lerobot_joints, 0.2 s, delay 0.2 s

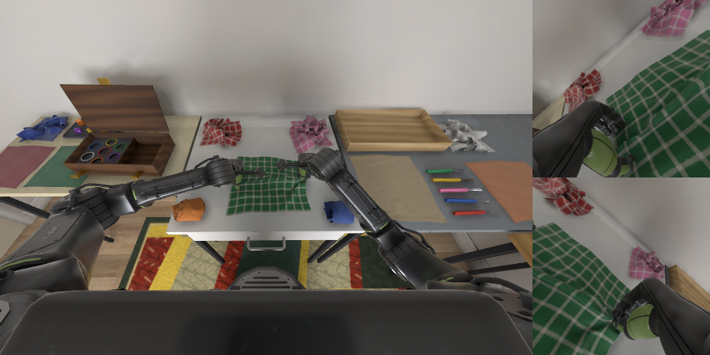R joints 26 24 -37 116 11 -92 42, 469 -129 831, -1 -1 -100, 100 -1 -1, 0, tips 15 41 125, 21 52 126, 4 50 126, -13 46 122, -28 49 109. L joints 52 36 -77 110 22 -78 74, 474 103 795, 0 0 -100, -100 1 0, 45, tips 15 -16 124, 21 -77 125, 4 -77 125, -13 -78 122, -28 -79 110. Torso joints 400. Base. Head 0 55. Camera 94 0 1362, 57 0 -82, 0 -100 0
{"right_j1.pos": 25.7, "right_j2.pos": 23.8, "right_j3.pos": -36.9, "right_j4.pos": 115.6, "right_j5.pos": 11.4, "right_j6.pos": -92.4, "right_j7.pos": 42.1, "right_grip.pos": 0, "right_thumb_x.pos": 14.5, "right_thumb_y.pos": 40.9, "right_thumb_z.pos": 124.7, "right_index_x.pos": 21.0, "right_index_y.pos": 52.2, "right_index_z.pos": 125.8, "right_middle_x.pos": 4.2, "right_middle_y.pos": 49.7, "right_middle_z.pos": 125.7, "right_ring_x.pos": -12.9, "right_ring_y.pos": 46.5, "right_ring_z.pos": 121.8, "right_little_x.pos": -27.6, "right_little_y.pos": 48.9, "right_little_z.pos": 109.4, "left_j1.pos": 52.1, "left_j2.pos": 35.8, "left_j3.pos": -77.3, "left_j4.pos": 109.9, "left_j5.pos": 22.4, "left_j6.pos": -78.4, "left_j7.pos": 73.9, "left_grip.pos": 47, "left_thumb_x.pos": 14.9, "left_thumb_y.pos": -16.4, "left_thumb_z.pos": 124.2, "left_index_x.pos": 20.8, "left_index_y.pos": -76.7, "left_index_z.pos": 125.3, "left_middle_x.pos": 4.2, "left_middle_y.pos": -77.0, "left_middle_z.pos": 125.2, "left_ring_x.pos": -12.5, "left_ring_y.pos": -77.7, "left_ring_z.pos": 121.6, "left_little_x.pos": -28.0, "left_little_y.pos": -79.2, "left_little_z.pos": 109.7, "t1.pos": 399.6, "forward.pos": 0.0, "left.pos": 0.0, "turn_left.pos": 0.0, "pan.pos": -0.1, "tilt.pos": 55.0}

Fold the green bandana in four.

{"right_j1.pos": 25.8, "right_j2.pos": 23.8, "right_j3.pos": -36.9, "right_j4.pos": 115.5, "right_j5.pos": 11.4, "right_j6.pos": -92.3, "right_j7.pos": 42.1, "right_grip.pos": 0, "right_thumb_x.pos": 16.7, "right_thumb_y.pos": 60.0, "right_thumb_z.pos": 117.3, "right_index_x.pos": 20.0, "right_index_y.pos": 41.6, "right_index_z.pos": 121.5, "right_middle_x.pos": 4.7, "right_middle_y.pos": 43.5, "right_middle_z.pos": 122.6, "right_ring_x.pos": -12.9, "right_ring_y.pos": 47.2, "right_ring_z.pos": 121.7, "right_little_x.pos": -27.6, "right_little_y.pos": 48.9, "right_little_z.pos": 109.4, "left_j1.pos": 51.8, "left_j2.pos": 35.7, "left_j3.pos": -77.4, "left_j4.pos": 109.4, "left_j5.pos": 22.4, "left_j6.pos": -77.9, "left_j7.pos": 73.8, "left_grip.pos": 39, "left_thumb_x.pos": 14.8, "left_thumb_y.pos": -21.3, "left_thumb_z.pos": 124.1, "left_index_x.pos": 20.7, "left_index_y.pos": -72.9, "left_index_z.pos": 125.2, "left_middle_x.pos": 4.1, "left_middle_y.pos": -73.2, "left_middle_z.pos": 124.9, "left_ring_x.pos": -12.5, "left_ring_y.pos": -72.7, "left_ring_z.pos": 121.6, "left_little_x.pos": -27.0, "left_little_y.pos": -76.2, "left_little_z.pos": 109.7, "t1.pos": 399.5, "forward.pos": 0.0, "left.pos": 0.0, "turn_left.pos": 0.0, "pan.pos": -0.3, "tilt.pos": 55.1}
